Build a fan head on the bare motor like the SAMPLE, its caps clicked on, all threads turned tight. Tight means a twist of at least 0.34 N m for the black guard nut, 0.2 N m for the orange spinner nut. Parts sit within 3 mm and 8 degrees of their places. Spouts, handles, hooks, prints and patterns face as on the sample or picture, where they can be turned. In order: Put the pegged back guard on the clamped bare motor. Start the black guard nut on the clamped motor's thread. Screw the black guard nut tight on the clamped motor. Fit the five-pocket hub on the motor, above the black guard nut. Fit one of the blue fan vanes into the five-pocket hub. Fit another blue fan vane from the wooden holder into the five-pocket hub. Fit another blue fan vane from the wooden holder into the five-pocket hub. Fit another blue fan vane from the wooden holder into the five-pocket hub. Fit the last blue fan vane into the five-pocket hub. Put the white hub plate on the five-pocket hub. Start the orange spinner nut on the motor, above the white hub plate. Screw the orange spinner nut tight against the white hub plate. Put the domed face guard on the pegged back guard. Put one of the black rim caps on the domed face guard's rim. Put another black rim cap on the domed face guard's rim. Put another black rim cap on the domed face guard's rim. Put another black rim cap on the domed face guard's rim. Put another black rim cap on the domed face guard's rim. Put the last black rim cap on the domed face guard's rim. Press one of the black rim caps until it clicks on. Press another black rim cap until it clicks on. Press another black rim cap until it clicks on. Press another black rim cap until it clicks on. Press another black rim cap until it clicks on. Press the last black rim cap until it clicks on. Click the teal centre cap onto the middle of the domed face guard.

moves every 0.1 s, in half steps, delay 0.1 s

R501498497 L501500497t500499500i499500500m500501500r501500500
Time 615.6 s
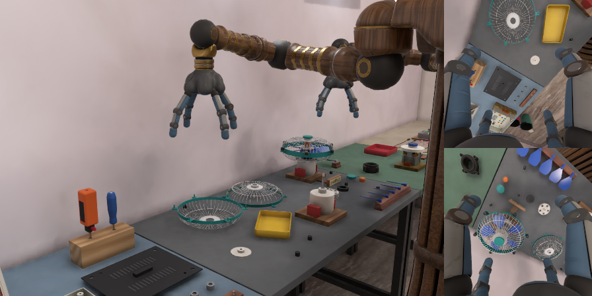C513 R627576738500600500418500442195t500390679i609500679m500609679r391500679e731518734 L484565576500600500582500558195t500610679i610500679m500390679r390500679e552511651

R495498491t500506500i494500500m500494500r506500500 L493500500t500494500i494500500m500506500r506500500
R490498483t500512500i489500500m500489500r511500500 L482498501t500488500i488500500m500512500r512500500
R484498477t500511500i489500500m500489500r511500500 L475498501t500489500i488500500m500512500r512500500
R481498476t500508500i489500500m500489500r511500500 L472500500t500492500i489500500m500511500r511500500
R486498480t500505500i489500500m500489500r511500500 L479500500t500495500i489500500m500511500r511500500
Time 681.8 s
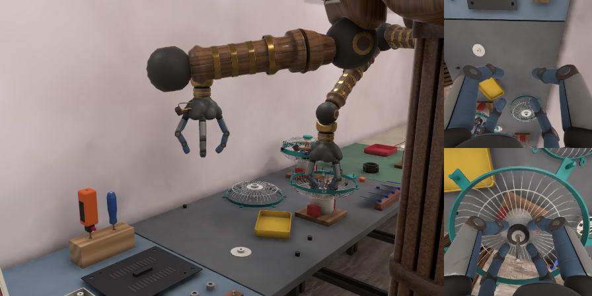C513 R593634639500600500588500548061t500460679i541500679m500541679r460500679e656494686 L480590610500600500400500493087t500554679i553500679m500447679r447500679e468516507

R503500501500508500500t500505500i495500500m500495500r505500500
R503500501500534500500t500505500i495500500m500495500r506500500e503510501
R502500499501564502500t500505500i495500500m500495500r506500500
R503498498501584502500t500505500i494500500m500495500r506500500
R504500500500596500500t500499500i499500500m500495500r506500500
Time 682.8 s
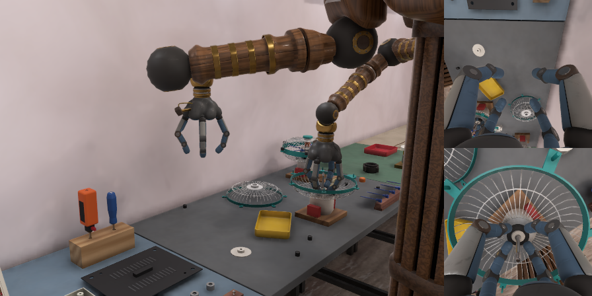C513 R593634639500600500571500429042t500469678i532500678m500531678r469500679e667509689 L480590610500600500400500493087t500554679i553500679m500447679r447500679e468515506

R504498500500600500500i481499491
R503498498500600500500e527550495
R503498498500600500500
R503498498500602500500
R503498498500604500500e526554489
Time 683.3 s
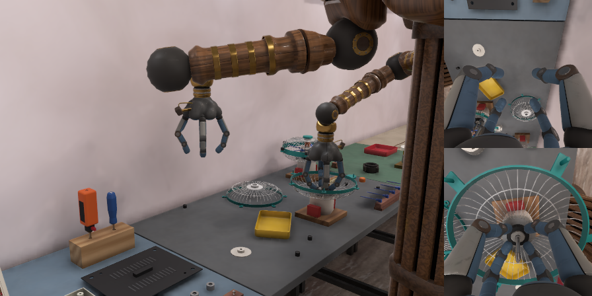C513 R593634640500600499473499404042t500469678i531501678m500531678r469500679e678526687 L480590610500600500400500493087t500554679i553500679m500447679r447500679e468516506

R503498498502604499500
R503498498502604499500
R503498498500604500500
R503498498500606500500e528564477
R503498498500606500500
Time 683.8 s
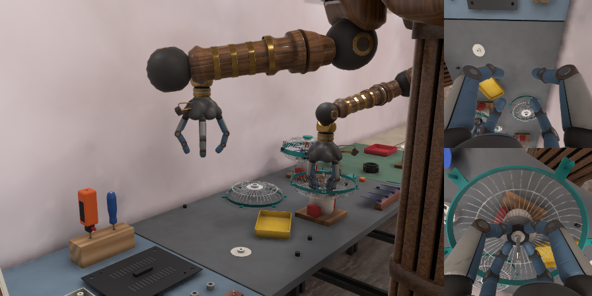C513 R593634640500600500405500470042t500469678i531500678m500531678r469500679e686543682 L480590610500600500400500493087t500554679i553500679m500447679r447500679e468516506

R503498498500606500500e522562471
R503500498500606500500
R502500496500608500500
R502500496500610500500i479505491m492481491r518493491e514572457
R503500498502612499500t500509496i485511493m487485493r517486492
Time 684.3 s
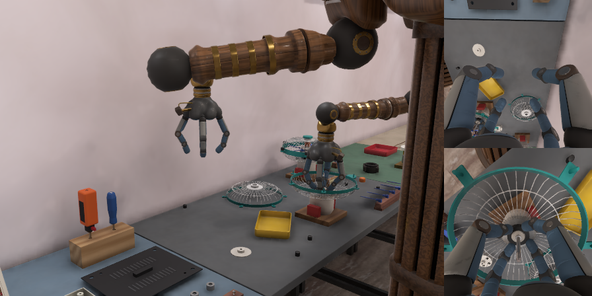C513 R593633640500600499423500564030t500476675i527494676m505526676r474506676e692561672 L480590610500600500400500493087t500554679i553500679m500447679r447500679e468516506

R503506498502614499500t500501500i493506497m495494498r507494497
R503508498500614500500i491506496m496492496r509495496e508578439
R505508497500614500500t500504499i490506496m496491496r511493495e506574436
R504508495500612500500t500504498i489504495m498491496r511493495e500576428
R502508496502612499500t500505498i488504495m498490495r511495495e496576421
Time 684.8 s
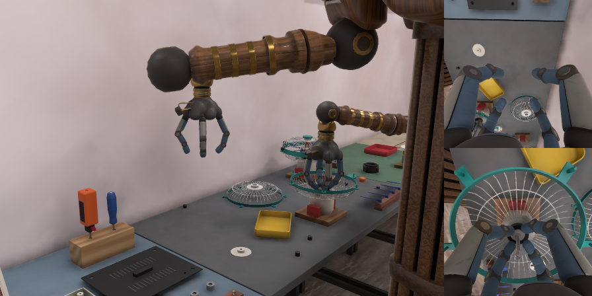C513 R593633640500600499507501600032t500475676i528495677m503527676r474505676e695577660 L480590610500600500400500493087t500554679i553500679m500447679r447500679e468516507

R503508498502614499500t500506497i486506494m495487494r513494494e488572417
R503508498502614499500t500507497i485509493r515492493e486568413
R502510496502602499500i485508493m497487494r515493493e482558418
R502508499502582499500e481546432
R502510499502554499500e485528455
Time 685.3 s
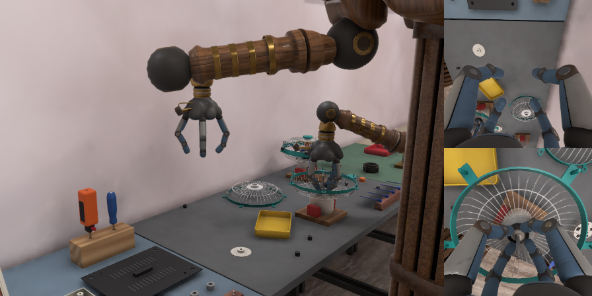C513 R593633639499600500590501544032t500475676i527491677m509527676r474509676e692597635 L480590610500600500400500493087t500554679i553500679m500447679r447500679e468516507

R503508498502526499500m491486493
R503508498
hold
hold
Re499494514
Re503482533
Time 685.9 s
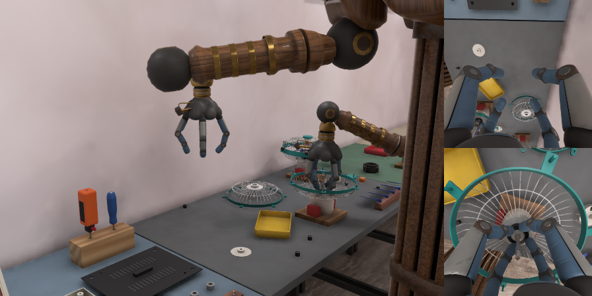C513 R593633640499600500594501534032t500475676i527489676m511526676r474511676e691599632 L480590610500600500400500493087t500554679i553500679m500447679r447500679e468516507

Re506472545
Re507468547
Re505466548
Re502464547
Re502464547
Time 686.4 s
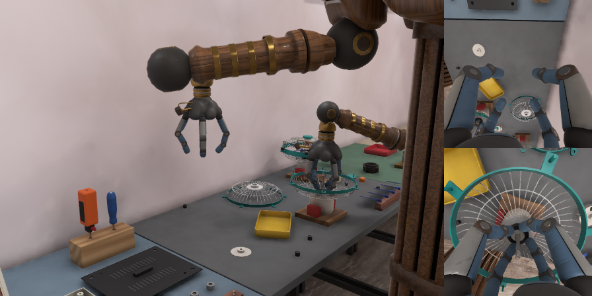C513 R593633639499600500594501534032t500475676i527489676m511526676r474511676e694592644 L480590610500600500400500493087t500554679i553500679m500447679r447500679e468516507

Re500462547
Re497470534
hold
hold
hold
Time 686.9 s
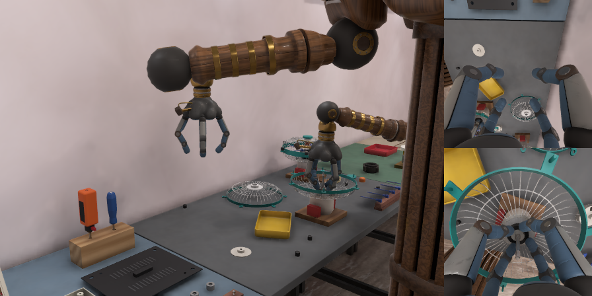C513 R593633640499600500594501534032t500475676i527489676m511526676r474511676e695584653 L480590610500600500400500493087t500554679i553500679m500447679r447500679e468516507

hold
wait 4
Rt500505497i487505494m495489494r512494494 L517500509
R503506498t500497500i497505498m495498498r503495498 L534504519500502500500
Rt500489503i508505502m495509502r491495502 L558508536500504500500
R502502499t500486504i512505503m496513503r487495503 L578510549501506502500e496512565
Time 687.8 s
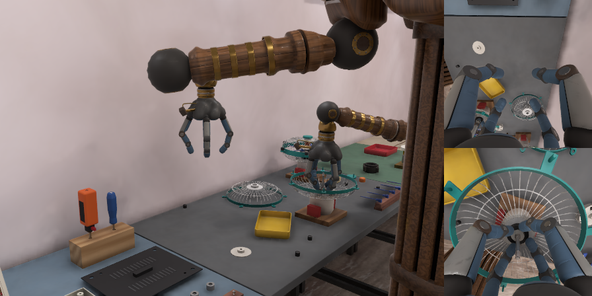C513 R593633640499600500594500533034t500474675i528490676m508528676r473509676e695584653 L487591614501600500400501495087t500554679i554500679m500447679r447500679e467518512

R502490499t500485504i513505503m491512503r486495503 L594512558501506502500e499510584
R502472499500498500500i509509502m493507502r492493502e489500502 L602514563500506500500e503514596
R503452498500492500500t500499500i503507500r497494500e484494509 L605516564500508500500e509518602
R503436498500486500500i500504500m499501500r500496500e483482522 L605516564502508499500e514520603
R512420505500480500500i499500500e488466535 L604514562502506499500e520520604
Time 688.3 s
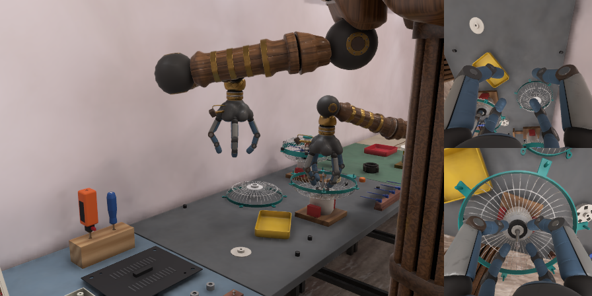C513 R593626640500600500593500537060t500460679i540500679m500539679r460501679e694583654 L511595630500600500400500501087t500554679i554500679m500447679r447500679e468520532

R526412513500474500500e501458541 L602514563500506500500e526520608
R553416527500472500500e529456538 L605516564500508500500e533520608
R578428542499470498500e564454530 L606516565502508499500e538520608
R598446552499470498500e592456518 L606514565502508499500e545518604
R607464556499470498500e610458505 L605514564502506499500e549516603
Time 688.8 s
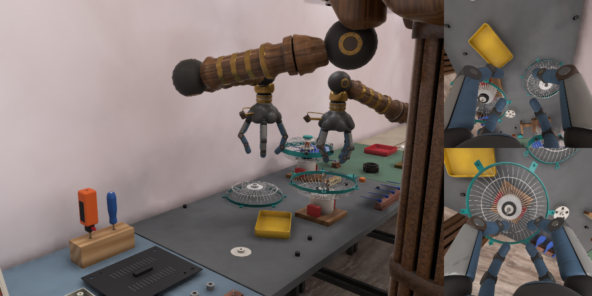C513 R606604647500600501581500559059t500460679i540500679m500539679r461500679e700573663 L538599648500600499400500507087t500554679i554500679m500447679r447500679e476525561

R611478558499470498500e619460493 L604516562502506499500e556516599
R610484561499472498500e620458483 L602514563503508501500e562514598
R609486559499472498500e618458475 L600514564503508501500e569514594
R608488557499472498500e612456469 L599516562502508499500e573512589
R608488557500472500500e606454463 L601516561502506499500e580510585
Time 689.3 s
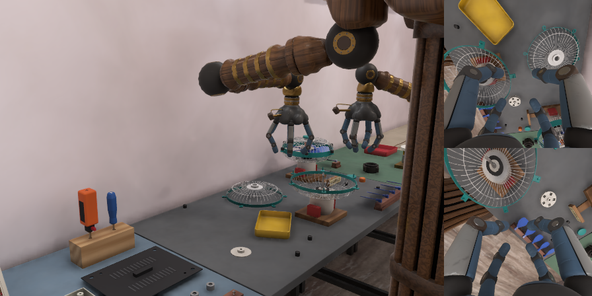C513 R639599665499600500560500580059t500461679i540500679m500539679r461500679e738560657 L569605667500600499401500515087t500554679i554500679m500447679r447500679e497529593

R608486557500470500500e598452458 L601514561502506499500e584508580
R608486557501470497500e589454455 L599514562502508499500e588508576
R606486558501472497500e579454453 L599518562502508499500e594508570
R603488558500472500500e574454452 L596526562504506500500e598510563
R605488557502472499500e567456452 L593536559504506500500e600514555
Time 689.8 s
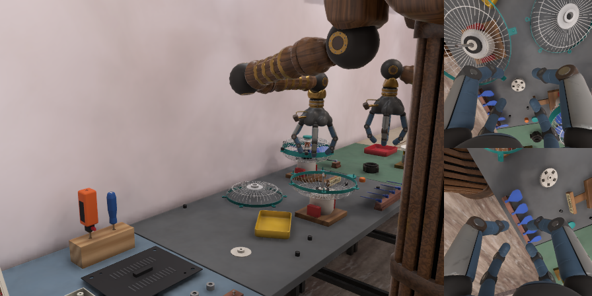C513 R669596681499600499535501594059t500461679i540500679m500539679r461500679e763547643 L597610685500600499402500521087t500554679i554500679m500447679r447500679e522530614

R605486557502472499500e557458455 L583556554502506499500e599524546
R605486557502470499500e550458459 L571574546503506498500e596532534
R605486557500470500500e542460461 L553594534504504500500e583542519
R604484555502472499500e536462467 L534606522504502500500e571548507
R598486552502474499500e529468474 L517608509e555552498
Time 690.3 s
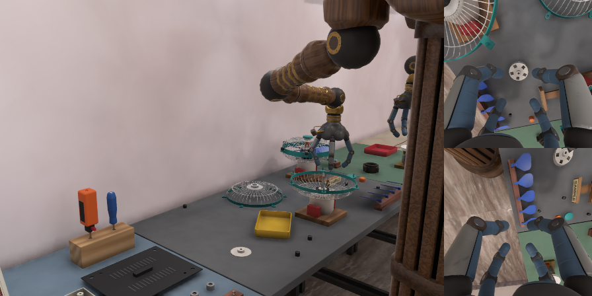C513 R695593696499600499511501599059t500461679i540500679m500539679r461500679e775538632 L615629696500600499403500525087t500554679i554500679m500447679r446500679e543537622

R587488546502476499500e519472482 L504598502e543548494
R564490534501482497500 L497572499
R540492521502488499500 L496546498
R518496508502494499500 L495522499
hold
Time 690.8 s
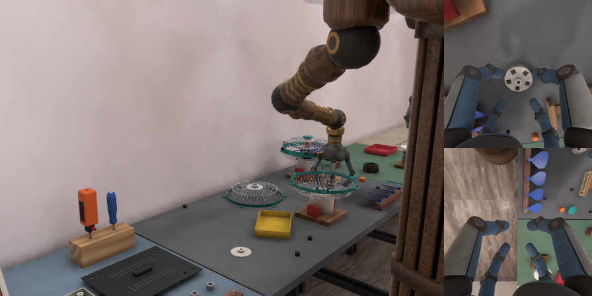C513 R714591706499600499493501600059t500461679i540500679m500539679r461500679e781531626 L617650697500600500403500525087t500554679i554500679m500447679r446500679e553548620

hold
hold
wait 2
R498498497 L496498498
R495496496 L495496496
hold
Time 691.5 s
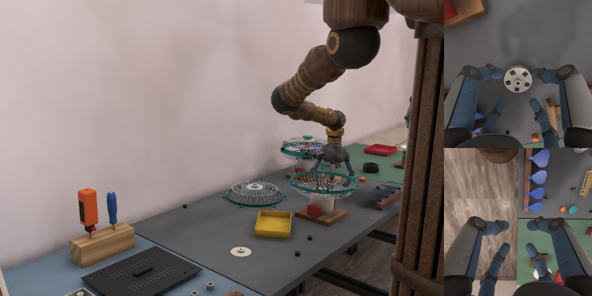C513 R714591706500600500493500600059t500461679i540500679m500539679r461500679e781531627 L616650697500600500403500525087t500554679i554500679m500447679r446500679e552548620

L498498497
hold
hold
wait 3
Rt500497501i505500502m500503501r495500502
Rt500480505i532500506m500520505r478500505
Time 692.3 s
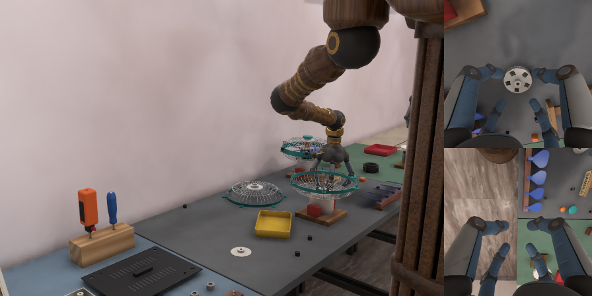C513 R713591706500600500493500600059t500460679i540500679m500540679r460500679e781531627 L616650697500600500403500525087t500554679i554500679m500447679r446500679e552548620

Rt500456506i568500500m500545506r429500499
Rt500446501i590500481m500557500r417500488
Rt500455495i571500474m500550494r432500481
Rt500472494m500529494r465500483
Rt500485496i516500488r484500490
